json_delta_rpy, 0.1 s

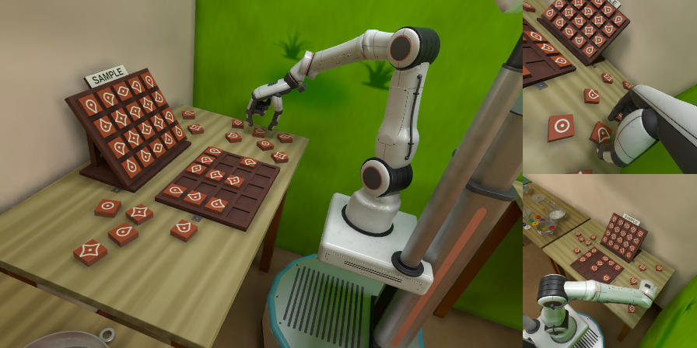R 531 -247 50, 3 1 -100, 98 20 3, 36, tips 21 27 176, 21 106 178, 9 62 105, -14 57 94, -30 55 84. Base. Camera 230 924 602, 19 -82 -55, -94 -31 14

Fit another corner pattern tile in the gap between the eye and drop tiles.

{"arm": {"rotation": {"roll": -0.2, "pitch": -0.1, "yaw": 0.1}}}
